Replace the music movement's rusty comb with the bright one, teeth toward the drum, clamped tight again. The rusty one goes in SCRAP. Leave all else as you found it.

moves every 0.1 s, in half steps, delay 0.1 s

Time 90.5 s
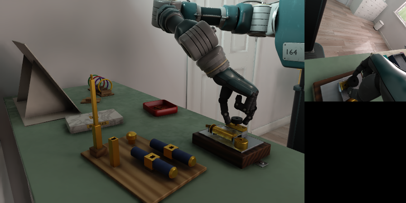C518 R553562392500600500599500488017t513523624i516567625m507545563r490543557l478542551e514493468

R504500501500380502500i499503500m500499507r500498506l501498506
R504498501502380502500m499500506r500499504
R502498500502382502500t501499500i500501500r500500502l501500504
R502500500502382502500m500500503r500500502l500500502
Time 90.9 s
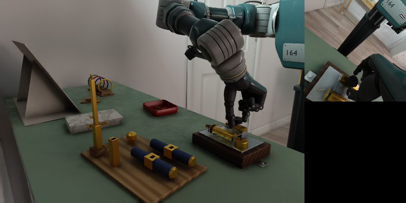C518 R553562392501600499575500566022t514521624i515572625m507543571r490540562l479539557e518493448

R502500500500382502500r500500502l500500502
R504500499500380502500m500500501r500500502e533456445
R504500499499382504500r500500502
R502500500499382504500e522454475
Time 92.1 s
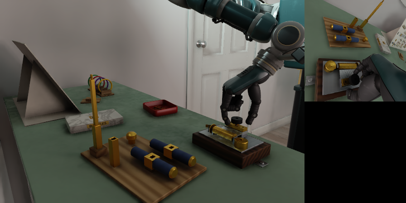C518 R553562392501600500400501492023t515520624i515573625m506543574r490540566l478539559e524476442

R500500498500382500500
R500500500500382500500
R500500500500382500500e493482616
R500498498498386500500t500503500i500499500
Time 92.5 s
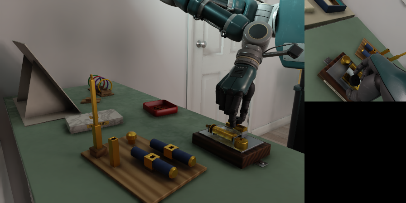C518 R554562392500600501438501421023t515520624i515573625m506543574r490540566l478539559e519473464

R500496498498408500500t500508500i500493500e509474558
R499496496498434500500t500511500i500489500e507484534
R499498496498464500500t500501500i500499500
Rt501506499i501495499m500500499r500500499l500500499
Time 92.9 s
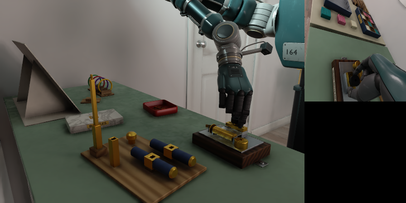C518 R554562392500600501500501400014t515526624i515568625m506543574r490540566l478539559e520468477

Rt501513496i502490497m500500497r500500497l501500497
Rt501516495i502486496
R502500498500504500500t500508498i500495499m500500497r500500497
R502500498500524500500t499506499m500500497r500500497l501501497
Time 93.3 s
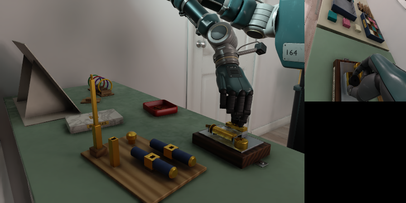C518 R553562392500600500506500400011t516528624i516566625m506543572r490540563l479539557e520468478

R502500498502548500500m500500497
R502500500500578500500t500506499i500496499m500500497r500500497
R502500498500600500500t501508499i500494499m500500497r500500497l500500498e485542443
R502500498500612500500t501508498i500492498m500500497l500500498
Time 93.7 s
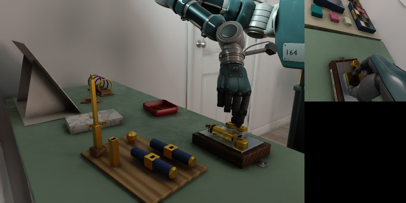C518 R553562392500600501475501403012t515528624i516566625m506543568r490540560l479540554e517475477

R502500498500614500500t501510498i501490498m500500497r500501498l500500498e509516384
R504500501500614502500t502512497i502489497m500500497l500501498
R504500503502614502500t502513496i502487496m500501498r499501499
R506500503502614500500t503515495i502485495m500501498r499501499e527520399
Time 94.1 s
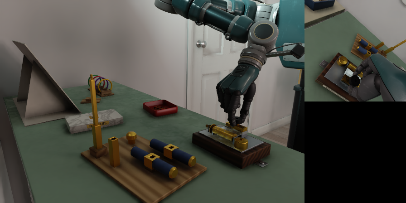C518 R553562392501600499414500449011t515529624i516566625m506543565r491541558l479540552e518480456

R506500503502614498500t503516495i502483495l500501499e535500412
R506500503502612500500m500501499r500501499e534494427
R506500503502612500500t501514496r500501499e532490442
R506500501500614498500t500514496
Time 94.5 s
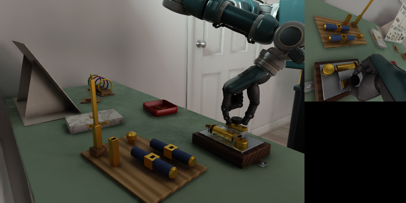C518 R553562392500600499403500525010t517530624i516567625m506545563r490542557l478542551e524482438

R506500501500614498500
R506500501500614498500
R508500501500614498500
R508500501501614496500
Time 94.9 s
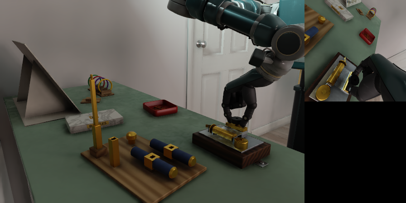C518 R553562392499600500449500586011t517530624i517567625m506545562r490542556l478542551e526485432

R508500501499614496500
R508500501498614498500
R508500499498614498500t497517495r500501500
R506498499498614498500
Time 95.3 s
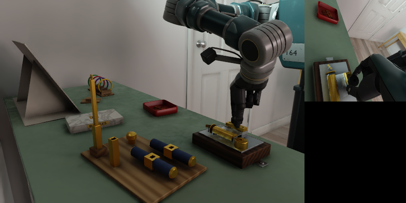C518 R553562392499600500526500597012t518528624i517565625m506545562r490542556l478542551e523490438

R507498497498614498500
R507500497498616498500
R505500497498616498500
R505498497496614497500e479494600
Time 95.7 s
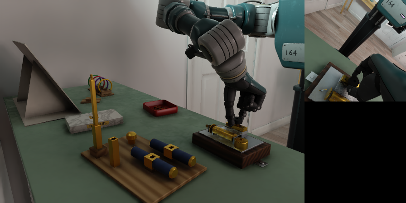C518 R553562393499600501587500550012t516527625i517564625m506545562r490543556l478542551e517493452

R503498496496614499500
R503498496498616500500t502519494i501487495
R501498496498612500500
R501498496496598499500t503517495i501490497
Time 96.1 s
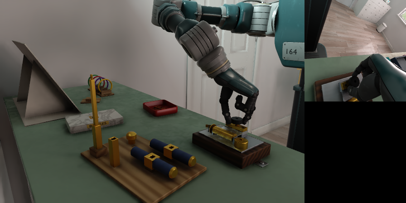C518 R553562393499600501596501473012t514527625i517563625m506545562r490543556l478542551e514490471

R501498496496576499500t502510497i500494498
R503498496498536500500t500503499i500497499
R503500496500494500500t499499500i500499500
R503500496500452500500t499499500i501500500
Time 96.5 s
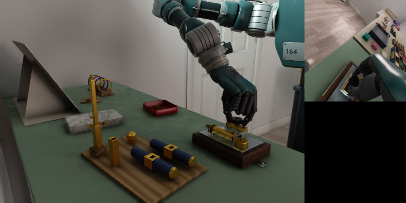C518 R554562392500600500570500428013t515527624i516565625m506545562r490543556l478542551e515483480

R502500498500422500500t499499500i500502500
R502502498500398500500t499498500i500502500e495540430
R504500501502386500500t499494500i500506500m500499502r500499501l500499501
R506498499502380500500i499507501m500499506r500500503l501497503
